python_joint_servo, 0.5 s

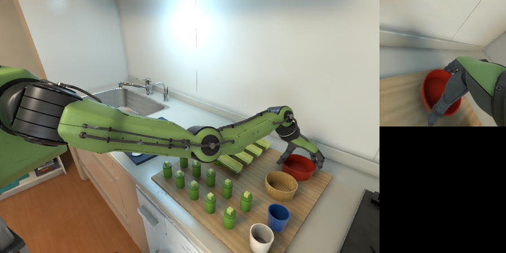R joints 52 41 38 -67 41, 582 -644 48, 1 -2 -100, 36 -93 2, 96, tips 15 -20 119, 21 107 124, 4 102 125, -12 99 122. Torso joints 672. Base. Camera -116 -585 532, 77 43 -48, 47 -88 -3
arm.servo_j([0.908, 0.712, 0.662, -1.163, 0.718])
arm.gripper.move(0.096)
arm.move_thumb(0.015, -0.020, 0.119)
arm.move_index(0.021, 0.107, 0.124)
arm.move_middle(0.004, 0.102, 0.125)
arm.move_ring(-0.012, 0.099, 0.122)
torso.move(0.672)
base.move(0.000, 0.000, 0.000)

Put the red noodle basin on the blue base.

arm.servo_j([0.902, 0.718, 0.706, -1.205, 0.717])
arm.gripper.move(0.091)
arm.move_thumb(0.015, 0.003, 0.127)
arm.move_index(0.021, 0.098, 0.127)
arm.move_middle(0.004, 0.098, 0.126)
arm.move_ring(-0.012, 0.097, 0.122)
